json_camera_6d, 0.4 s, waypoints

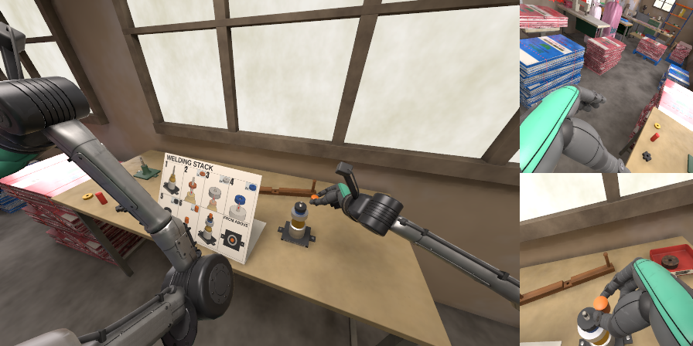R 178 80 545, -56 30 77, 65 -42 63, 9, tips 15 28 124, 16 59 125, 7 45 63, -10 43 56, -22 42 51. L -420 -33 323, -42 14 90, 85 -30 44, 96, tips 15 12 123, 21 -106 124, 4 -106 125, -13 -107 122, -28 -104 102. Base. Camera 567, -1 -84 -54
{"right": {"position": [0.178, 0.080, 0.545], "rotation": [-0.514, -0.857, -0.041, 0.649, -0.420, 0.634], "gripper": 0.009, "thumb": [0.015, 0.028, 0.124], "index": [0.016, 0.059, 0.125], "middle": [0.007, 0.045, 0.063], "ring": [-0.010, 0.043, 0.056], "little": [-0.022, 0.042, 0.051]}, "left": {"position": [-0.420, -0.033, 0.323], "rotation": [-0.328, -0.945, -0.007, 0.848, -0.298, 0.439], "gripper": 0.096, "thumb": [0.015, 0.012, 0.123], "index": [0.021, -0.106, 0.124], "middle": [0.004, -0.106, 0.125], "ring": [-0.013, -0.107, 0.122], "little": [-0.028, -0.104, 0.102]}, "base": [0.000, 0.000, 0.000]}

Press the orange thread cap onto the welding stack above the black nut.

{"right": {"position": [0.158, 0.078, 0.557], "rotation": [-0.513, -0.858, -0.041, 0.651, -0.419, 0.633], "gripper": 0.000, "thumb": [0.017, 0.040, 0.121], "index": [0.017, 0.048, 0.121], "middle": [0.007, 0.044, 0.063], "ring": [-0.010, 0.043, 0.056], "little": [-0.021, 0.042, 0.051]}, "left": {"position": [-0.420, -0.033, 0.323], "rotation": [-0.328, -0.945, -0.007, 0.848, -0.298, 0.439], "gripper": 0.096, "thumb": [0.015, 0.012, 0.123], "index": [0.021, -0.106, 0.124], "middle": [0.004, -0.106, 0.125], "ring": [-0.013, -0.107, 0.122], "little": [-0.028, -0.104, 0.102]}, "base": [0.000, 0.000, 0.000]}
